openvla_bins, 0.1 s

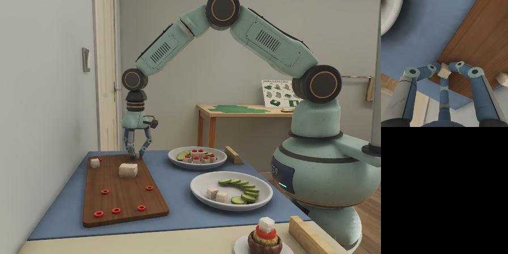R -192 89 921, -4 98 20, -92 4 -38, 21, tips 0 -17 147, 16 9 147, -17 10 147. Base. Camera 309, 3 -98 -20

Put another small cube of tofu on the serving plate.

128 126 128 128 128 128 11 128 128 128 128 128 128 128 128 128 128 128 128
